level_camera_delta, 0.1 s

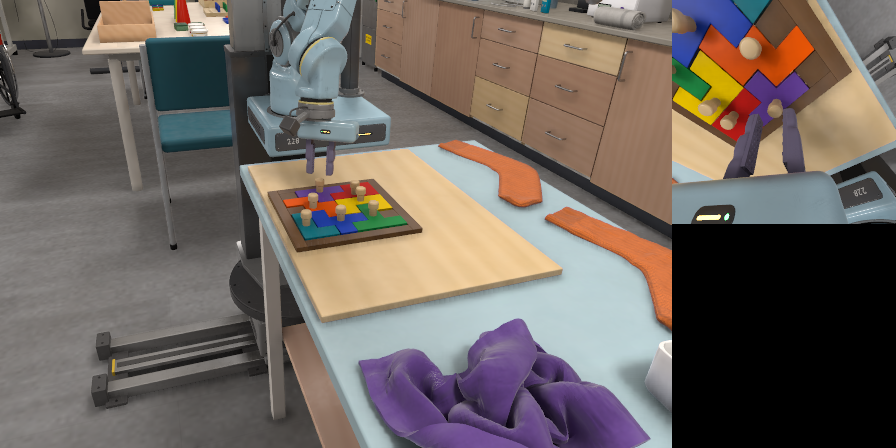R -37 365 898, -4 98 -17, -97 0 23, 25. Camera 437, 1 47 88, 100 -1 0

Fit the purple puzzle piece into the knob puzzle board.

R500470499500500500500
